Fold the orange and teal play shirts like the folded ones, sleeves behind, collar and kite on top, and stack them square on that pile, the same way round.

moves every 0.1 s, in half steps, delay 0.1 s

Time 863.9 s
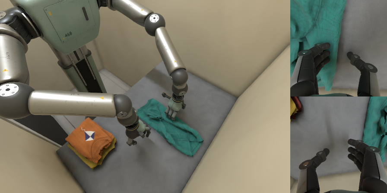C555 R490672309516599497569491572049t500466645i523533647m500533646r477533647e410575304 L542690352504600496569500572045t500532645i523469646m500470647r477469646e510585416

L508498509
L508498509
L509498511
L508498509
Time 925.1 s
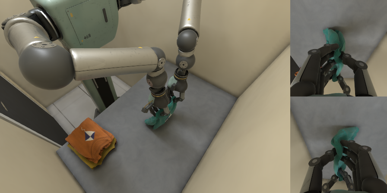C555 R517648331513599490426516565006t500490644i523513645m500513647r477503646e447548308 L534650351491598484575496434005t500508644i523491645m500485647r477496646e550549431

R504460483493494492500 L500458487495492497500
R503462482493494492500 L500460487497492497500
R503464482493494492500 L501462486497492497500
R504468480492494494500 L501466486495492497500
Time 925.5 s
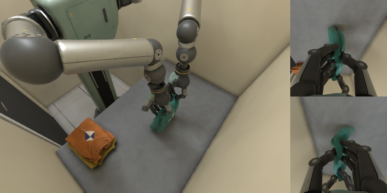C555 R518640328519597487424523561005t500490644i523513645m500513647r477503646e443543306 L535641348495598480579492439005t500508644i523491645m500485647r477496646e549545432

R504470480492494494500 L501468486495492497500
R504472483495494494500 L500470487496494498500
R503474485495496494500 L500472487497494497500
R503476485495496494500 L500474487497494497500
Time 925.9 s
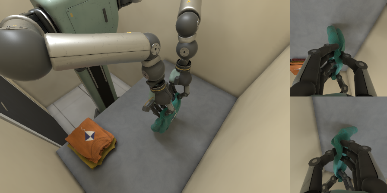C555 R520633323524595483423530556005t500490644i523513645m500513647r477503646e440539305 L536635344498597476582488444005t500508644i523491645m500485647r477496646e548542432

R503480485496496495500 L500478487
R502484487497496497500 L499482490497496500500
R502488493 L499488496
R500494500499500498500
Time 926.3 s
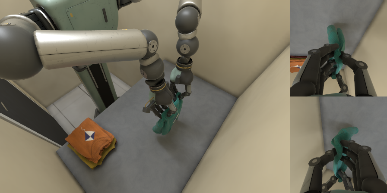C555 R521629320528594481422534552005t500490644i523513645m500513647r477503646e437537305 L536630341500597475584486447005t500508644i523492645m500485647r477496646e547540431

hold
hold
hold
hold
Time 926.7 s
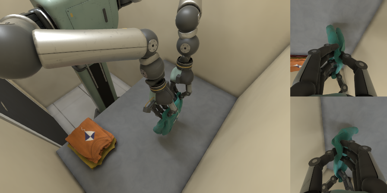C555 R521628320529594480422535552005t500490644i523513645m500513647r477503646e437537305 L536630341500597474584486447005t500508644i523492645m500485647r477496646e547540431

hold
hold
hold
hold
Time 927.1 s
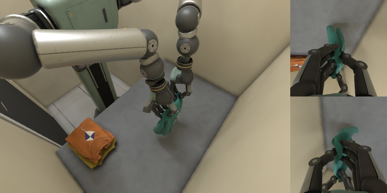C555 R521628320529594480422535552005t500490644i523513645m500513647r477503646e437537305 L536630341500597474584486447005t500508644i523492645m500485647r477496646e547540431

hold
hold
hold
hold
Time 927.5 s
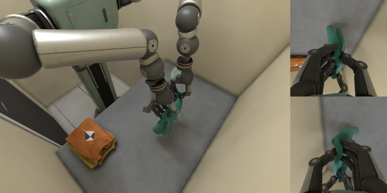C555 R521628320529594480422535552005t500490644i523513645m500513647r477503646e437537305 L536630341500597474584486447005t500508644i523492645m500485647r477496646e547540431

hold
hold
hold
hold
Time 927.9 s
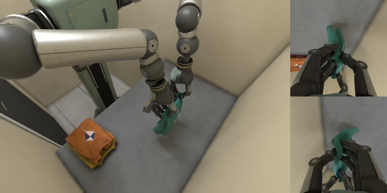C555 R521628320529594480422535552005t500490644i523513645m500513647r477503646e437537305 L536630341500597474584486447005t500508644i523492645m500485647r477496646e547540431

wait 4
R497494500 L498494501
R497484500e503484503 L498484501e498482494
R497468500e503468503 L498468501e498466494
R497456503e504460502 L497454503e499458496
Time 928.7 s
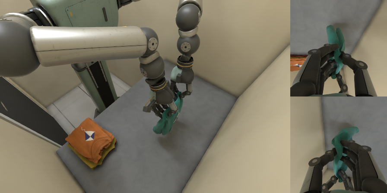C555 R521626319529594480422535552005t500490644i523513645m500513647r477503646e437536305 L536627341500597474584486447005t500508644i523492645m500485647r477496646e547539431

R495448504e501456502 L497448503e499456496
R497446503e501454502 L498446501e497454497
R498452501e503460500 L498452501e499460496
R498456501e503460500 L498456501e499460496
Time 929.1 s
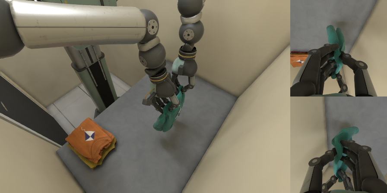C555 R521615320529594480422535552005t500490644i523513645m500513647r477503646e437525305 L536616341500597474584486447005t500508644i523492645m500485647r477496646e547528431

R497458500e503462500 L498458501e499462496
R497458500e503462500 L497456503e499460496
R496458501e503462500 L497456503e499462496
R497458503e504462502 L497460503e499462496
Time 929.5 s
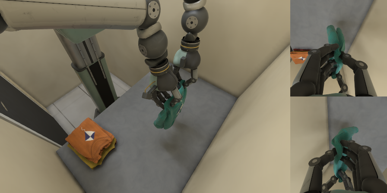C555 R521606319529594480422535552005t500490644i523513645m500513647r477503646e437516305 L536607341500597474584486447005t500508644i523492645m500485647r477496646e547519431

R497466503e506468500 L500468503e500468494
R498484501e507482499 L500482503e502480493
hold
L498500501
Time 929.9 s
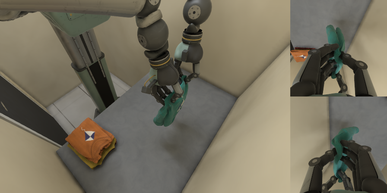C555 R521601320529594481422535552005t500490644i523513645m500513647r477503646e437509305 L536602341500597474584486447005t500508644i523492645m500485647r477496646e547512431

R497496500
hold
hold
B499500499
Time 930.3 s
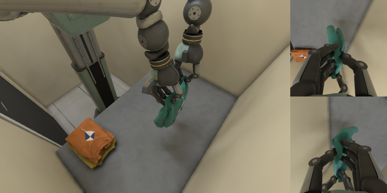C555 R521601319529594481422535552005t500490644i523513645m500513647r477503646e437509305 L536602341500597474584486447005t500508644i523492645m500485647r477496646e547512431

B495501492
B487503480
B478506467
B470508456
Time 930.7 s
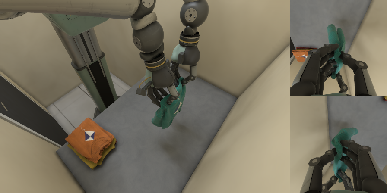C555 R515602318527594480424534556005t500490644i523513645m500513647r477503646e432509306 L531603339498597475582487444005t500508644i523492645m500485647r477496646e546512430

B464509446
B458511437
B454512431
B452514426
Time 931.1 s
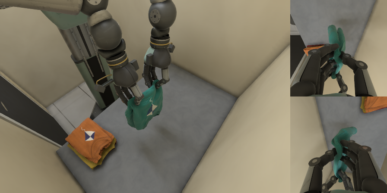C555 R485601318524594475435535567005t500490644i523513645m500513647r477503646e404509319 L504602336495597475571486431005t500508644i523492645m500485647r477496646e536512423

B450515422
B450515424
B451513426
B453513428
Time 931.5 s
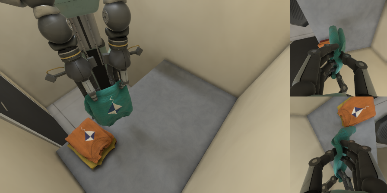C555 R447601325518594470452535581005t500490644i523512645m500513648r477503646e369509344 L470602338489597477553486416005t500508644i523492645m500485647r477496646e521512415

B458512435
B463510443
L504502499500500500500 B468508452
B475506462
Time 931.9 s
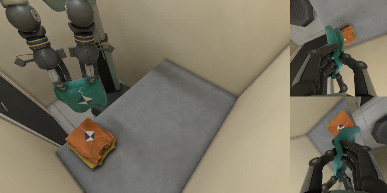C555 R417601337512594467468535588005t500490644i523512645m500513648r477503646e343509372 L442602346485597479536486408005t500508644i523492645m500485647r477496646e506512412

B483504474
L502498500 B492502487
hold
hold
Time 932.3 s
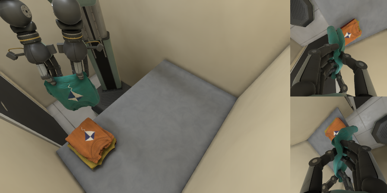C555 R408601343510594466474535590005t500490644i523512645m500513648r477503646e334509385 L433602350484597480530486406005t500507644i523492645m500485647r477496646e499512411

hold
hold
hold
hold
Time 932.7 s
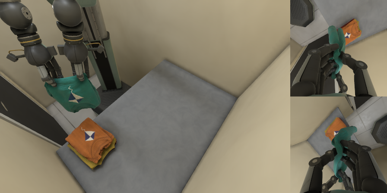C555 R408601342509594467474535590005t500490644i523512645m500513648r477503646e334509385 L434602349484597481530486406005t500507644i523492644m500485647r477496646e499512411

hold
hold
hold
hold
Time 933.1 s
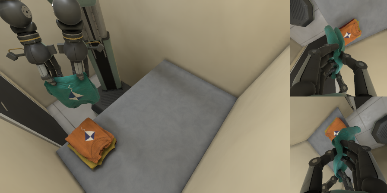C555 R408601342509594467474535590005t500490644i523512645m500513648r477503646e334509385 L433602349484597480530486406005t500507644i523492644m500485647r477496646e499512411

hold
hold
hold
hold
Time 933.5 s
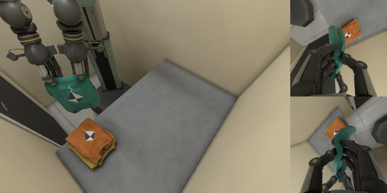C555 R408601342509594467474535590005t500490644i523512645m500513648r477503646e334509385 L433602349484597480530486406005t500507644i523492644m500485647r477496646e500512411

hold
hold
hold
hold
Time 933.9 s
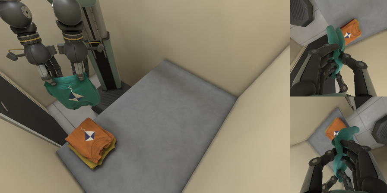C555 R408601342509594467474535590005t500490644i523512645m500513648r477503646e334509385 L433602349484597480530486406005t500507644i523492644m500485647r477496646e500512411

hold
hold
hold
hold
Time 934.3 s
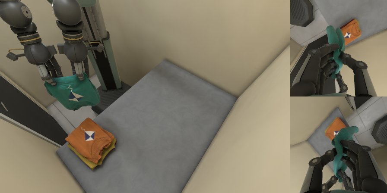C555 R408601342509594467474535590005t500490644i523512645m500513648r477503646e334509385 L433602349484597480530486406005t500507644i523492644m500485647r477496646e500512411

hold
hold
hold
hold
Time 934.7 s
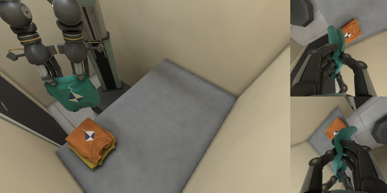C555 R408601342509594467474535590005t500490644i523512645m500513648r477503646e334509385 L433602349484597480530486406005t500507644i523492644m500485647r477496646e500512411

hold
hold
hold
hold
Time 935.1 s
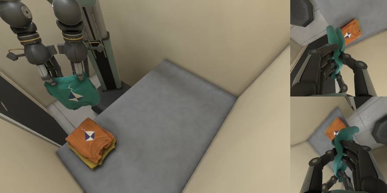C555 R408601342509594467474535590005t500490644i523512645m500513648r477503646e334509385 L433602349484597480530486406005t500507644i523492644m500485647r477496646e500512411

hold
hold
hold
hold
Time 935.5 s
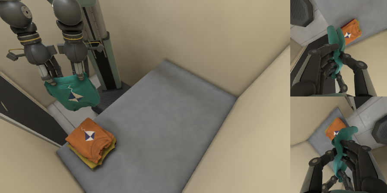C555 R408601342509594467474535590005t500490644i523512645m500513648r477503646e334509385 L433602349484597480530486406005t500507644i523492644m500485647r477496646e500512411

hold
hold
hold
hold
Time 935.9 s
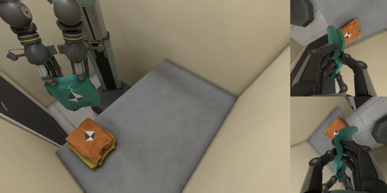C555 R408601342509594467474535590005t500490644i523512645m500513648r477503646e334509385 L433602349484597480530486406005t500507644i523492644m500485647r477496646e500512411

hold
B502502500
B510508500
B520516500
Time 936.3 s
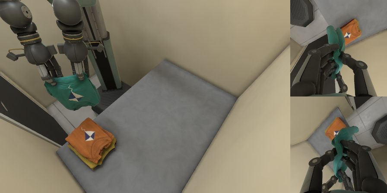C555 R408601342510594467474535590005t500490644i523512645m500513648r477503646e334509385 L434602349484597480530486406005t500507644i523492644m500485647r477496646e500512411

B525520500
B521517500
B511508500
hold
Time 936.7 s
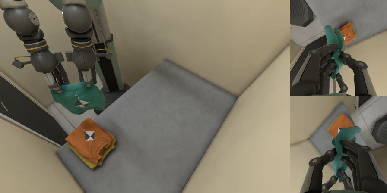C555 R419602332509594467474534590005t500490644i523512645m500513648r477503646e343509377 L444603339483597481530487406005t500507644i523492644m500485647r477496646e508512403

hold
hold
hold
hold
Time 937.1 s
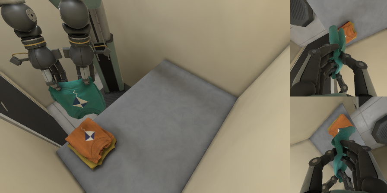C555 R415600336510594466474535590005t500490644i523512645m500513648r477503646e342509377 L440601343484597480530485406005t500507644i523492644m500485647r477496646e508511403

hold
hold
hold
hold
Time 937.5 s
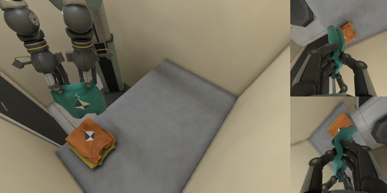C555 R418602333509594467474534590005t500490644i523512645m500513648r477503646e343509376 L443603340483597481530486406005t500507644i523492644m500485647r477496646e508512403

R495496507 L495496507
hold
R503502494500498500500 L503502496500498500500
R506502489496496499500 L505502493498496500500
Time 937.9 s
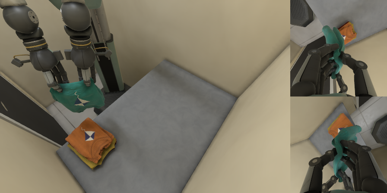C555 R417601334510594466474535590005t500490644i523512645m500513648r477503646e343509376 L442602341484597480530486406005t500507644i523492644m500485647r477496646e508512403

R509500485494496499500 L508500489494494499500
R509500483494494497500 L508498489492492499500
R509500479492492497500 L508500487492490497500
R510502475490490496500 L509502485492490497500
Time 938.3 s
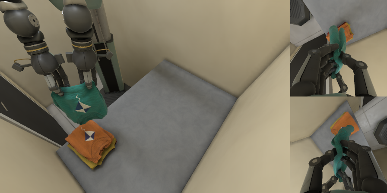C555 R419602330512592464470538588005t500490644i523512645m500513648r477503646e344510376 L444603338486596476535482408005t500507644i523492644m500485647r477496646e509512403

R513504470488490496500 L509502481490488496500
R513504468488490496500 L512504478488488498500
R516504466488488496500 L514506476488486498500
R518506462487488494500 L514506476488484496500
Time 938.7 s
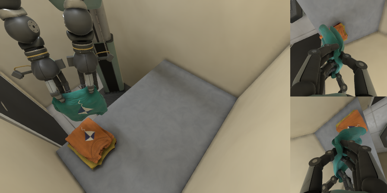C555 R422603322517589458465546582005t500490644i523512645m500513648r477503646e344512375 L446604333490594468542475413005t500507644i523492644m500485647r477496646e508513402

R521508461487488494500 L514506474487484496500
R519506461487486496500 L512506474487484496500
R519506461485486495500 L513506472487484496500
R521510459485486493500 L513506472487484496500
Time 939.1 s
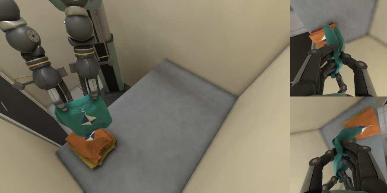C555 R427604313525584451459554573005t500490644i523512645m500513648r477503646e344516374 L450606326497591459551466421005t500507644i523492644m500485647r477496646e507515401

R521510459485486493500e507524493 L515508470487484496500
R521508459485486491500e507524493 L515510470485484495500
R521510459487486492500e503528494 L515510470485484493500
R521510459487486490500e505532493 L513510472485484493500
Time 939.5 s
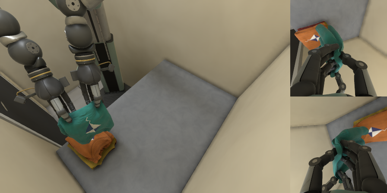C555 R432607303534577446454564562005t500490644i523512645m500513648r477503646e345520373 L453608319506586450559456432005t500507644i523492644m500485647r477496646e504517399

R519512459487486490500 L511512471485484493500
R519514459487486490500 L513514472485484493500
R521514461487488490500 L510512473487486492500
R518514464487488490500 L510512473487488492500e464516484
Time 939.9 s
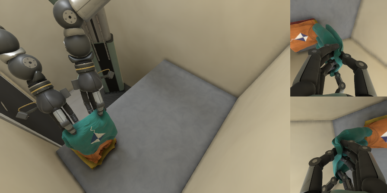C555 R437610294545570444453572551005t500490644i523512645m500513648r477503646e346527372 L456611312516580442564447444005t500507644i523492644m500485647r477497646e498520395

R518514466489488490500 L510512475487488494500e468516487
R517512468489488490500 L510512477487488494500
R517510470489490492500 L509512479489488494500
R514512474491492492500 L509512481490488496500
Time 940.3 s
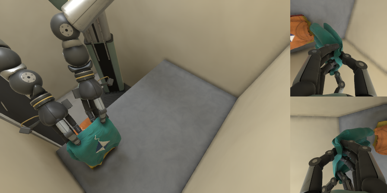C555 R441613286554562443454579541005t500490644i523512645m500513648r477503645e348534371 L458614305526573437565439455005t500507644i523492644m500485647r477497646e492524393

R514510476493492493500 L507510483490490496500
R513508480493492495500 L507508485490492496500
R510506486493494495500 L504506488492494497500
R508506489494496497500 L506504491494494497500
